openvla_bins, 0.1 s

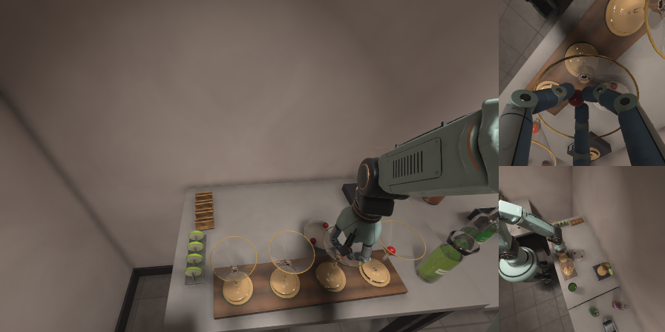R 249 212 584, 0 75 66, -34 -62 71, 13, tips 0 -19 146, 7 4 146, -15 9 146. Base. Camera 751, 0 -75 -66

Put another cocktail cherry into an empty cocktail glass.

128 128 128 128 128 128 21 128 126 129 129 129 128 126 130 129 128 128 128
